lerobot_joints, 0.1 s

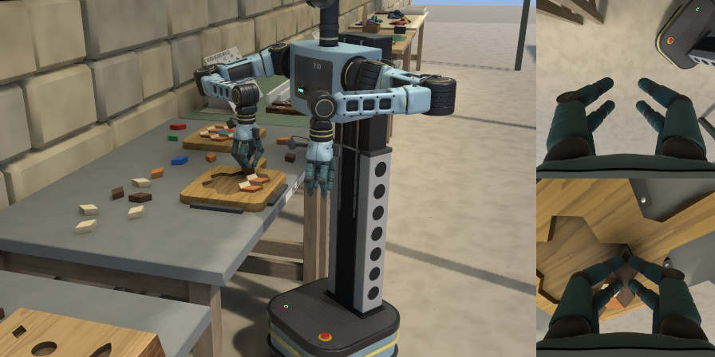R joints 77 24 -87 113 -102 93 79, 362 -18 66, -1 0 -100, -98 -17 1, 5, tips 19 -10 130, 19 11 130, -19 11 130, -19 -11 130. L joints 109 87 -110 116 -89 89 -116, 394 390 115, 0 0 -100, -81 -59 0, 31, tips 18 24 131, 19 -24 131, -19 -24 131, -19 24 131. Torso joints 710. Base. Camera 1291 1486 672, -52 -78 -35, -83 56 -1
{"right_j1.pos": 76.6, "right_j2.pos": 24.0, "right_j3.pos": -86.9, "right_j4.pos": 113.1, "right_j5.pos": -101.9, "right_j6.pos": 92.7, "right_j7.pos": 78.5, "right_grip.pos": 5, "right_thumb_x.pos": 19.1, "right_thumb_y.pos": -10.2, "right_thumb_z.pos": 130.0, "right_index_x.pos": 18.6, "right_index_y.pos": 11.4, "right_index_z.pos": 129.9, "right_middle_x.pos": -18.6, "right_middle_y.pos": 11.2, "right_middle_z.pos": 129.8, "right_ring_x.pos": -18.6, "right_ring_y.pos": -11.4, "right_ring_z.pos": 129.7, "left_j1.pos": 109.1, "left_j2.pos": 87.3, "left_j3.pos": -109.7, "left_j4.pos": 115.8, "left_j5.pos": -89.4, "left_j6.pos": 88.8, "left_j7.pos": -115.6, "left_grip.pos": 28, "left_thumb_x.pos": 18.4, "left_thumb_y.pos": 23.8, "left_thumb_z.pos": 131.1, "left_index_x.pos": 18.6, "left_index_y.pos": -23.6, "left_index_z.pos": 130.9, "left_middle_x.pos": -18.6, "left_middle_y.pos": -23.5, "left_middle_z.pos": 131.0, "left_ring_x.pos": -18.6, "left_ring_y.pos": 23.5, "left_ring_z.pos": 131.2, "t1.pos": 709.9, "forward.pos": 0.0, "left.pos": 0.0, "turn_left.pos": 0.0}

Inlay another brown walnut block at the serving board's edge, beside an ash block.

{"right_j1.pos": 76.2, "right_j2.pos": 23.8, "right_j3.pos": -87.3, "right_j4.pos": 112.8, "right_j5.pos": -102.5, "right_j6.pos": 92.2, "right_j7.pos": 78.6, "right_grip.pos": 0, "right_thumb_x.pos": 18.1, "right_thumb_y.pos": -0.3, "right_thumb_z.pos": 126.0, "right_index_x.pos": 18.6, "right_index_y.pos": -3.6, "right_index_z.pos": 122.9, "right_middle_x.pos": -18.6, "right_middle_y.pos": -3.8, "right_middle_z.pos": 122.8, "right_ring_x.pos": -18.6, "right_ring_y.pos": 3.5, "right_ring_z.pos": 122.7, "left_j1.pos": 109.1, "left_j2.pos": 87.3, "left_j3.pos": -109.7, "left_j4.pos": 115.8, "left_j5.pos": -89.4, "left_j6.pos": 88.8, "left_j7.pos": -115.6, "left_grip.pos": 28, "left_thumb_x.pos": 18.1, "left_thumb_y.pos": 23.4, "left_thumb_z.pos": 131.4, "left_index_x.pos": 18.6, "left_index_y.pos": -23.7, "left_index_z.pos": 130.9, "left_middle_x.pos": -18.6, "left_middle_y.pos": -23.6, "left_middle_z.pos": 130.9, "left_ring_x.pos": -18.6, "left_ring_y.pos": 23.5, "left_ring_z.pos": 131.1, "t1.pos": 709.9, "forward.pos": 0.1, "left.pos": 0.3, "turn_left.pos": 0.0}
